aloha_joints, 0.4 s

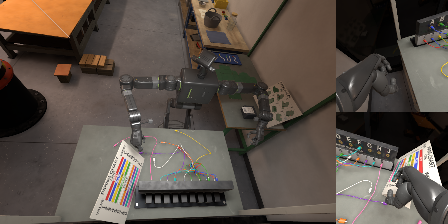R joints 93 86 -90 106 87 -51 39, 460 -400 1056, 7 35 -93, 98 -18 0, 14, tips 18 27 106, 17 68 107, 7 43 74, -10 40 66, -21 40 59. L joints 92 98 -88 117 88 -52 38, 395 403 1056, 6 -35 -93, -98 -18 0, 15, tips 17 -26 106, 17 -67 108, 7 -44 74, -10 -41 66, -22 -40 59. Torso joints 335. Base. Camera 861 -399 2057, -56 14 -81, 3 99 15
[1.610, 1.703, -1.538, 2.047, 1.527, -0.899, 0.668, 0.15, 0.017, -0.026, 0.106, 0.017, -0.067, 0.108, 0.007, -0.044, 0.074, -0.010, -0.041, 0.066, -0.022, -0.040, 0.059, 1.629, 1.506, -1.568, 1.855, 1.516, -0.886, 0.673, 0.14, 0.018, 0.027, 0.106, 0.017, 0.068, 0.107, 0.007, 0.043, 0.074, -0.010, 0.040, 0.066, -0.021, 0.040, 0.059, 0.335, 0.000, 0.000, 0.000]

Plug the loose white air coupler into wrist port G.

[1.612, 1.715, -1.536, 2.058, 1.529, -0.899, 0.666, 0.16, 0.017, -0.026, 0.106, 0.017, -0.067, 0.108, 0.007, -0.044, 0.074, -0.010, -0.041, 0.066, -0.022, -0.040, 0.059, 1.631, 1.517, -1.566, 1.869, 1.514, -0.888, 0.676, 0.14, 0.018, 0.027, 0.106, 0.017, 0.068, 0.107, 0.007, 0.043, 0.074, -0.010, 0.041, 0.066, -0.021, 0.040, 0.059, 0.335, 0.046, -0.001, -0.002]
